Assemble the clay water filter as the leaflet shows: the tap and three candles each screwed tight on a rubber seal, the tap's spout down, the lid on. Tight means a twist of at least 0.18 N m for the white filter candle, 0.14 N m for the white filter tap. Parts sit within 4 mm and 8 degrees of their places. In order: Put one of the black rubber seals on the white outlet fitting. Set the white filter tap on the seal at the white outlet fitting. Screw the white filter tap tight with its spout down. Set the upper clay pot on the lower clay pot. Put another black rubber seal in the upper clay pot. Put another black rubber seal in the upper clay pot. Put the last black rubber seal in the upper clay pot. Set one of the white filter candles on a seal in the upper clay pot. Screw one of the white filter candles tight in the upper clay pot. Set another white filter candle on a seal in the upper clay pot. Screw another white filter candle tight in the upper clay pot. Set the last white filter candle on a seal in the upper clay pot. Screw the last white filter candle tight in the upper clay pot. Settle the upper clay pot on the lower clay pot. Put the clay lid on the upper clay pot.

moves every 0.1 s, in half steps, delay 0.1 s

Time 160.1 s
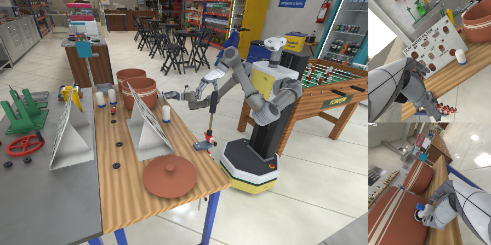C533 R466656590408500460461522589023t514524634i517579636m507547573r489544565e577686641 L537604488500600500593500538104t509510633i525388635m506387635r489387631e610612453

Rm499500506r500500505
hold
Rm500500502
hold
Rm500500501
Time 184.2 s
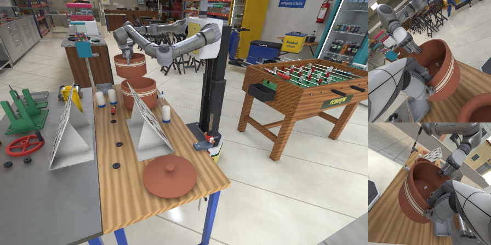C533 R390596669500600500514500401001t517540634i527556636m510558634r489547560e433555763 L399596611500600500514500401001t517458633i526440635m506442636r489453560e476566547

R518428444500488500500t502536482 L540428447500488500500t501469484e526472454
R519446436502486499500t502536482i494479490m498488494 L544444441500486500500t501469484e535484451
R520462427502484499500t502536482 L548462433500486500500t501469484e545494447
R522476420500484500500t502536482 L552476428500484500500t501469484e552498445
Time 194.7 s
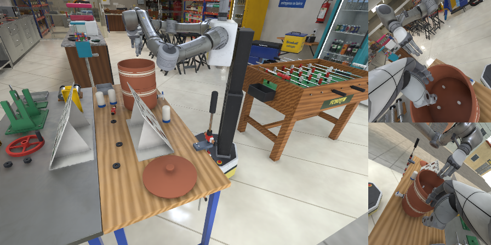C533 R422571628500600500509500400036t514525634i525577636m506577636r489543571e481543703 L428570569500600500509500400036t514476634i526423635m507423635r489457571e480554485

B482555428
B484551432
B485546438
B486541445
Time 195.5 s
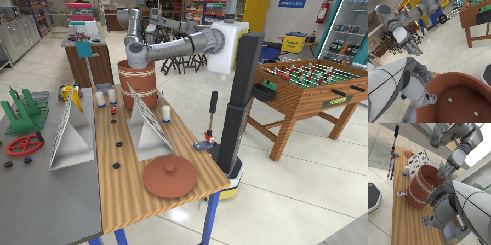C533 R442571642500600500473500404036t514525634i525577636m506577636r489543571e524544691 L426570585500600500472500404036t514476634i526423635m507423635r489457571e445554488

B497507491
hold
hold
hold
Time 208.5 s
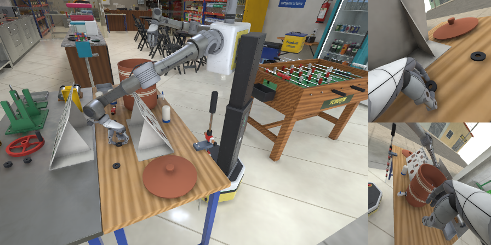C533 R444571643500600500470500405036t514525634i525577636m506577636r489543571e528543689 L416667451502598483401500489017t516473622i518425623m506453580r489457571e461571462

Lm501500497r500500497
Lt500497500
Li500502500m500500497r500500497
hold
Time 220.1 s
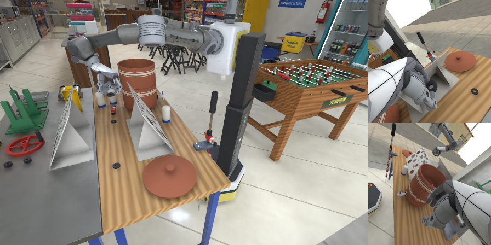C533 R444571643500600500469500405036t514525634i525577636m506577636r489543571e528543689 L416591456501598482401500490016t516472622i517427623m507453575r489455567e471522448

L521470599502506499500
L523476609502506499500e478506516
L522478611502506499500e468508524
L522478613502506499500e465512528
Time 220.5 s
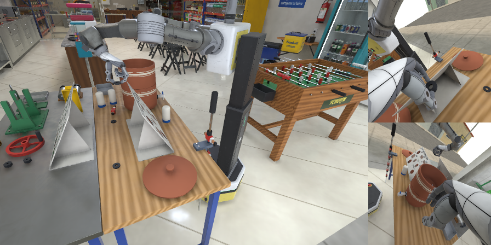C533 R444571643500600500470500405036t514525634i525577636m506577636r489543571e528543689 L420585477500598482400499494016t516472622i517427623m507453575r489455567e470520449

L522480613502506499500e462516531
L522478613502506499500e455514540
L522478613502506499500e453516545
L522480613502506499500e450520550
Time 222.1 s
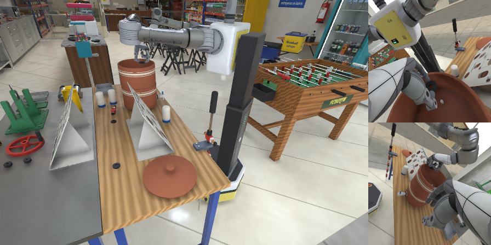C533 R444571643500600500470500405036t514525634i525577636m506577636r489543571e527543688 L435585562498598482401500511016t516472622i517427623m507453575r489455567e438530496

L503568501
L503550501e494524513
L505532502
L504516501
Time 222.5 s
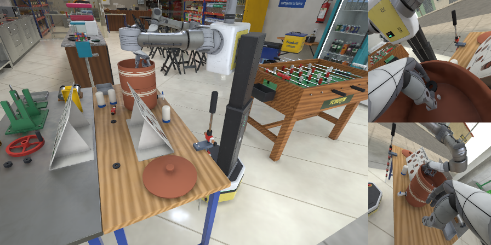C533 R444571643500600500469500405036t514525634i525577636m506577636r489543571e528543689 L435599563498598483401500511016t516472622i517427623m507453575r489455567e438537497

L504506501t500498500i501503499
hold
hold
hold
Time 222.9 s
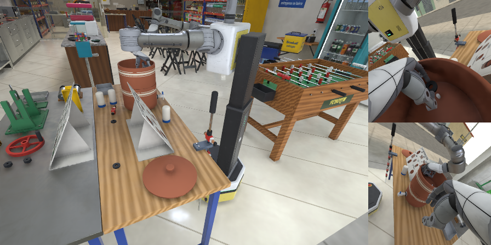C533 R444571643500600500469500405036t514525634i525577636m506577636r489543571e528543689 L435601563498599483401500511016t516472622i518427623m507453575r489455567e438538497

L501520502497500499500
L501540502497502497500t500498499
L499550503497502497500t500498500
L499550503497500499500t500498500i499501501m500500505r500501505
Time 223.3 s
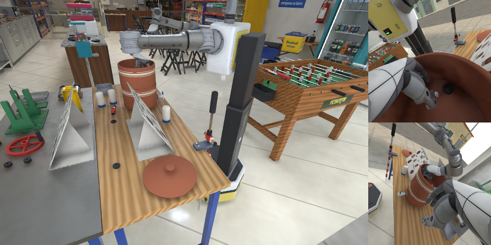C533 R444571643500600500469500405036t514525634i525577636m506577636r489543571e528543688 L435606563499598482401502512012t516470622i518430623m507453575r489455567e437541499

L501538502t501496501i500503501
L504524501t501496500i500503501r500501504
L504512501t501496500i501505500
Lt501495500i501505500
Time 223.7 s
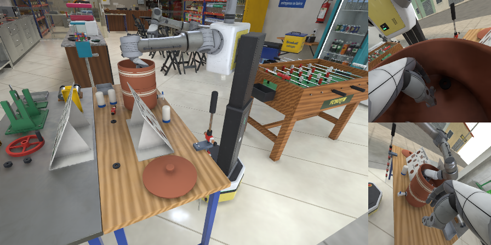C533 R444571643500600500470500405036t514525634i525577636m506577636r489543571e527543689 L434614563500598481401502511007t517466622i518432624m507453580r489457572e437546500

Li501505500
Lt501496500i500505500
Lt501495500i500505500
Li500505500
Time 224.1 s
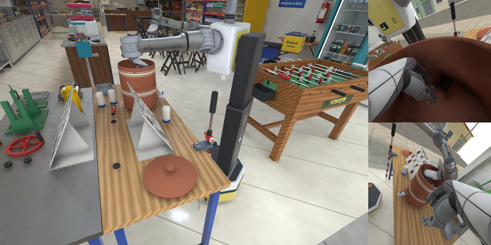C533 R444571643500600500469500405036t514525634i525577636m506577636r489543571e527543689 L434615563500598481401502511000t518461622i519438624m507453580r489457572e437547501

Lt501496500i501505500
Lt499505500i499495500
L504492501t499509500i499491500
L504486499500498500500t498512500i498487500
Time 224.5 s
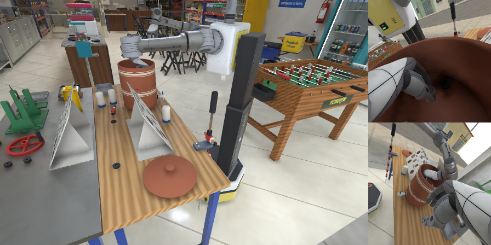C533 R444571643500600500469500405036t514525634i525577636m506577636r489543571e528543688 L434615563500598481401502511000t518460622i519439624m507453580r489457572e437547501

L501482497500496500500t498512500i498488500
L501480496498490501500t498512500i498489499
L501482491498482501500t498510500i499490499
L502486487498474501500t499507500
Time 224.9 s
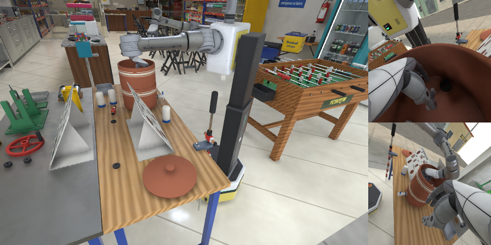C533 R444571643500600500469500405036t514525634i525577636m506577636r489543571e527543689 L434611563501598480400502506019t516474622i517424623m507453580r489457572e437545499

L500492483498466501500
L499496481498462501500
L501500478498460501500
L499500481498464501500
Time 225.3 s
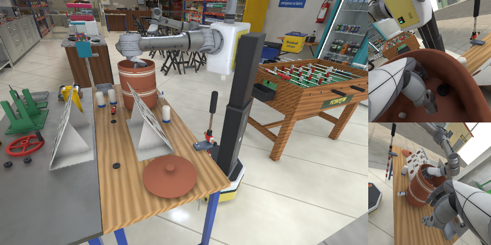C533 R444571643500600500469500405036t514525634i525577636m506577636r489543571e528543689 L434610559506598479402501480027t515479622i517419623m507453580r489457572e439543492

L500498483498472501500
L501498485498480501500
L502498489498488501500
L501498491501494502500
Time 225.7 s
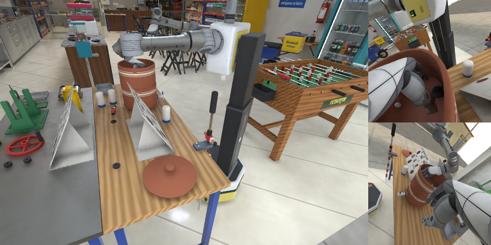C533 R444571643500600500469500405036t514525634i525577636m506577636r489543571e528543689 L433610555509597479408500461027t515479622i517419623m507453580r489457572e442541485

hold
L503498497500500500500
hold
hold
hold
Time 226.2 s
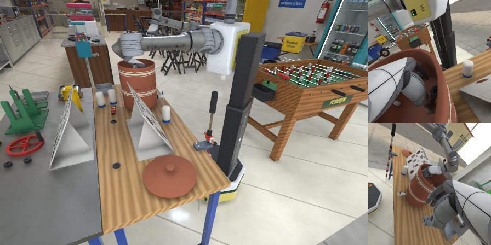C533 R444571643500600500469500405036t514525634i525577636m506577636r489543571e528543689 L433610554509597479409500460027t515479622i517419623m507453580r489457572e443541483

L504504501
L504512499e496502506
L504522499
L506526498
L505526496
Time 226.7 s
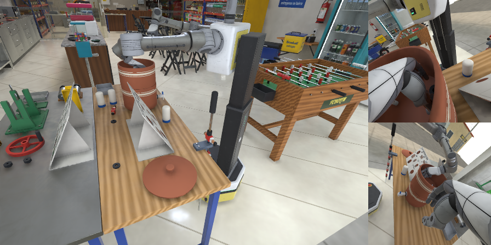C533 R444571643500600500469500405036t514525634i525577636m506577636r489543571e527543689 L433613554509597479408500460027t515479622i517419623m507453580r489457572e442541483

L505520496
L504516499
L504514501
L504512501
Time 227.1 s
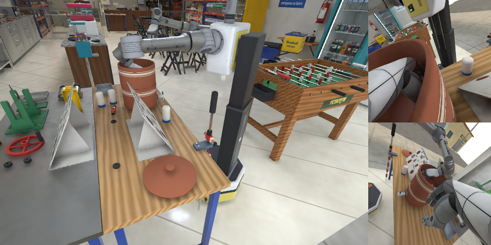C533 R444571643500600500469500405036t514525634i525577636m506577636r489543571e527543689 L434618553509597479408500460027t515479622i517419623m507453580r489457572e443544483

L504508499
L504504499
hold
Li500500501
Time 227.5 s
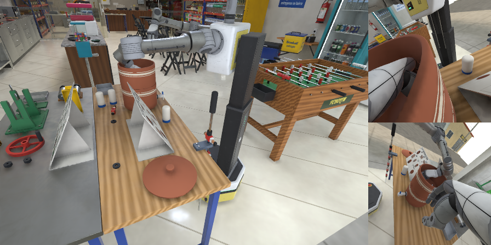C533 R444571643500600500469500405036t514525634i525577636m506577636r489543571e528543689 L434620553509597479408500460027t515479622i517420623m507453580r489457572e443545483

hold
Lt500500501
hold
Lt500498501i500501501
Lt501495500i501505500
hold
Lt501495500i501505500
Lt501496500i500505500
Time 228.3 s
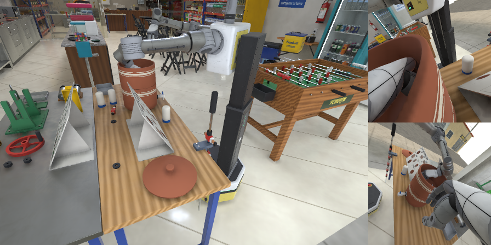C533 R444571643500600500469500405036t514525634i525577636m506577636r489543571e527543688 L434620553509597480408500460021t515476622i518424623m507453580r489457572e443545483

Lt501496500
Lt501496500i500504500
Lt500499500i500501500r500500499
Lt500499500m500500498r500500497
Lm500500497
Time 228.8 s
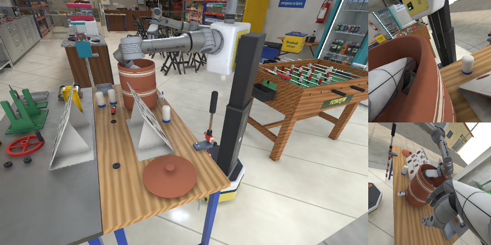C533 R444571643500600500469500405036t514525634i525577636m506577636r489543571e527543688 L434620553509597479408500460017t516473622i517427623m507453580r489457571e443545483

Lt500498500i500502500m500500496r500500497
Lt500498500r500499498
hold
hold
hold
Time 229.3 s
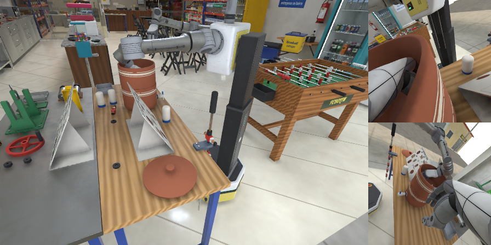C533 R444571643500600500469500405036t514525634i525577636m506577636r489543571e527543688 L434620553509597479408500460017t516473622i517427623m507453576r489456567e443545483

L502500499
hold
L502498499
hold
Li501503499m500500499r500500499
L503496501
hold
L504496501
hold
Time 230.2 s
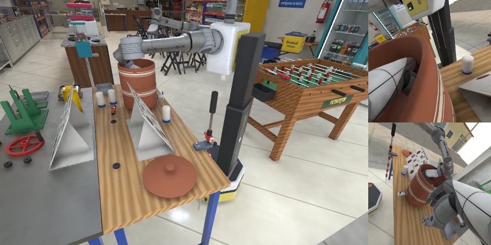C533 R444571643500600500469500405036t514525634i525577636m506577636r489543571e527543688 L434620553509597479408500460017t516473622i518427623m507453575r489456566e443545483

L504496499
L502496499
L503496501
L503496501t500497500i500502500
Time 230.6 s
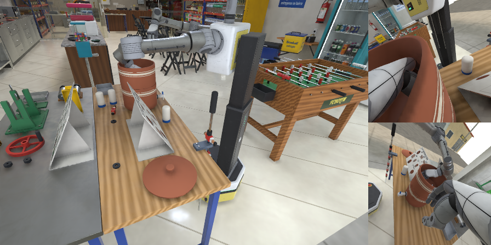C533 R444571643500600500469500405036t514525634i525577636m506577636r489543571e528543689 L434620553509597479408500460016t516473622i518428623m507453575r489456566e443545483

L503494501t500497499
L503492501t500497499
L503490501t500497499
L503486503t500497499i500503499
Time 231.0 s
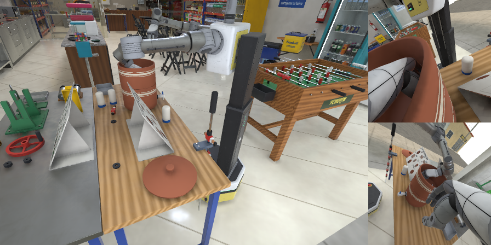C533 R444571643500600500469500405036t514525634i525577636m506577636r489543571e527543689 L434619553509597479408500460016t516472622i518428624m507453575r489456566e443544483

L500478506
L498474507
L498476507
L500482506
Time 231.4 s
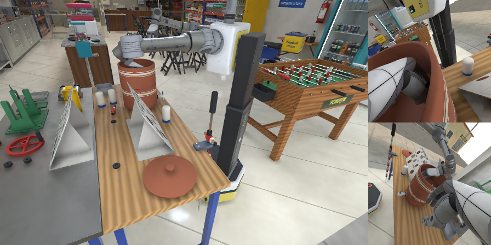C533 R444571643500600500469500405036t514525634i525577636m506577636r489543571e528543689 L433615554509597479408500460016t516472622i518428623m507453575r489456566e442543483

L503490503
hold
hold
hold
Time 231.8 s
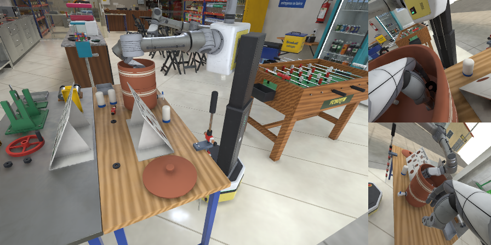C533 R444571643500600500469500405036t514525634i525577636m506577636r489543571e528543689 L433613554509597479408500460016t516472622i518428623m507453575r489456566e442542484

L503498501
hold
L503492501
L501486504
L501478508500502500500
L500472513500508500500
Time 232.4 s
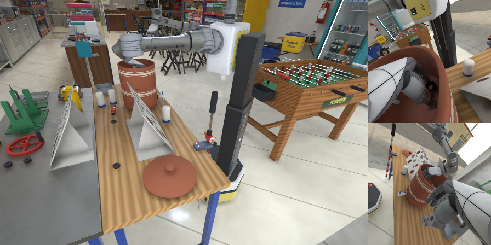C533 R444571643500600500469500405036t514525634i525577636m506577636r489543571e528543689 L432611555509597479408500460016t516472622i518428623m507453575r489456566e442542484

L502468516500516500500
L505470519500526500500t499497499e485494540
L508476523500534500500e481494547
L510480526498538501500t499497499
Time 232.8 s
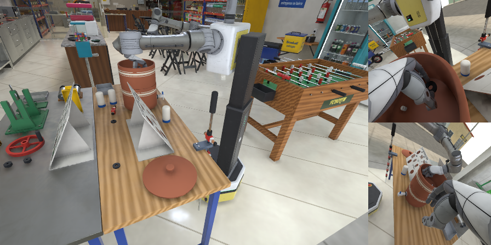C533 R444571643500600500469500405036t514525634i525577636m506577636r489543571e528543689 L432605559506598479403500474016t516472622i518428623m507453575r489456566e440540489

L511482526498536501500t499497500
L510484522500530500500
L508486516500520500500
L509490512500512500500
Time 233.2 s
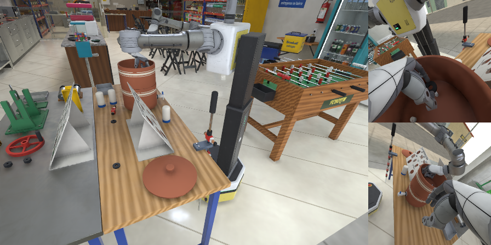C533 R444571643500600500469500405036t514525634i525577636m506577636r489543571e527543689 L434602564501597478400500499016t516472623i518428623m507453575r489456566e438540498

L507494506t499497499
L504496505
hold
hold
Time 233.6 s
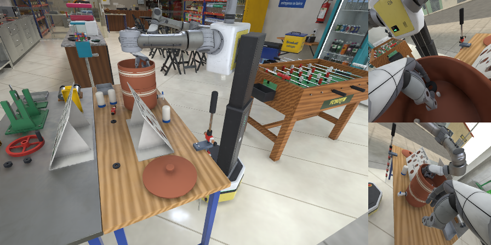C533 R444571643500600500470500405036t514525634i525577636m506577636r489543571e527543688 L434601565500597478400500502016t516472622i518428623m507453575r489456566e437540500

Lt499497499
Lt499497499
Lt499497499
Lt499497499
L504502499499500503500t499497499
L505520496498500505500t499497499
L508540493496500508500t499497499
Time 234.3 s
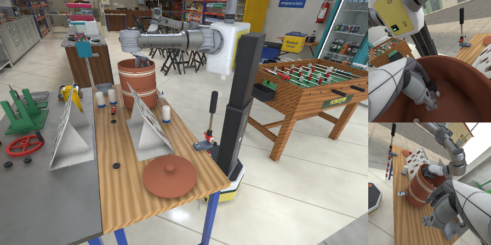C533 R444571643500600500469500405036t514525634i525577636m506577636r489543571e527543689 L434602565499597477400499502016t516473622i518428623m507453575r489456566e437540500

L508546493497502510500t499497499
L506544493499502509500t499497499
L505534496499500504500t499497499
L504522499t499497499
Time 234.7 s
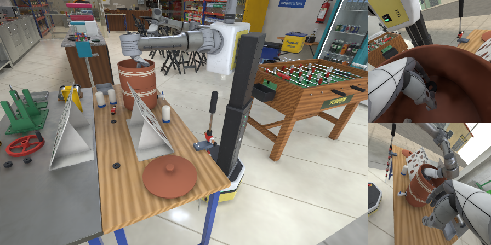C533 R444571643500600500469500405036t514525634i525577636m506577636r489543571e527543689 L435612563493597475400494503016t516473622i518428623m507453575r489456566e437544499

L502510499t499497499
L500504500t499497499
Lt499497499
L503498503t499497499
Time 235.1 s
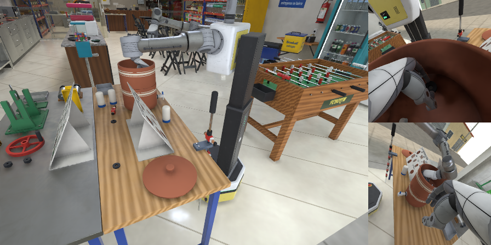C533 R444571643500600500469500405036t514525634i525577636m506577636r489543571e527543689 L434615563493597475400494503016t516473622i518428623m507453575r489456566e437546499

L505498502t499497499
L507500502t499497499
L506500500t499497499
L506498498t499497499
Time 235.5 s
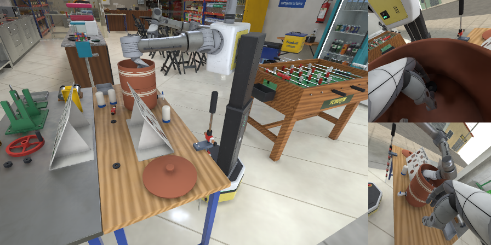C533 R444571643500600500469500405036t514525634i525577636m506577636r489543571e527543689 L435615563493597475400494503016t516473622i518428623m507453575r489456566e437547500

L503498497t499497500
L501500497t499497500
Lt499497499
L503500501t499497499
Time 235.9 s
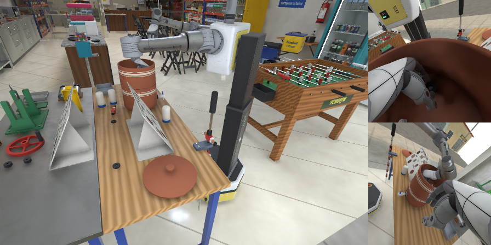C533 R444571643500600500469500405036t514525634i525577636m506577636r489543571e527543688 L435615563493597475400494503016t516473623i518428623m507453575r489456566e437547499

L503504503t499497499
L503506501t499497499
Lt499497499
Lt499497499
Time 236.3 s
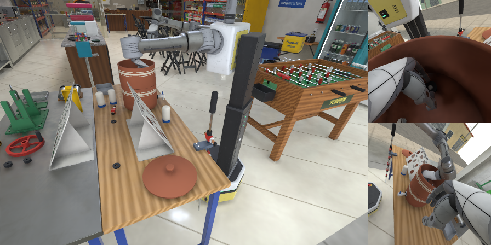C533 R444571643500600500469500405036t514525634i525577636m506577636r489543571e527543688 L435617563493597475400494503016t516473622i518428623m507453575r489456566e437547500

Lt499497499
Lt499497499
Lt499497499
L503502501t499497499
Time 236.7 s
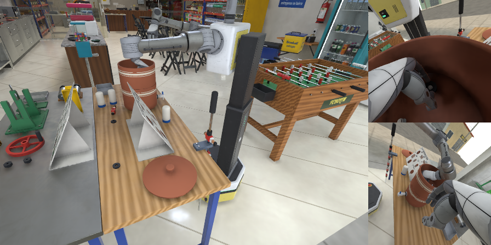C533 R444571643500600500469500405036t514525634i525577636m506577636r489543571e527543688 L435617563493597475400494503016t516473622i518428623m507453575r489456566e437547499

L504504501t499497499
L504508501t499497500
L503508501t499497500
L503508501t499497499
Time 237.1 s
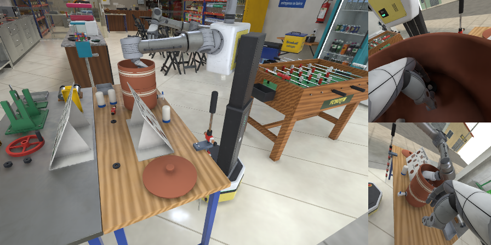C533 R444571643500600500469500405036t514525634i525577636m506577636r489543571e527543688 L435618563493597475400494503016t516473622i518428623m507453575r489456566e437548500

L503506501t499497499
Lt499497499
Lt499497499
Lt499497499
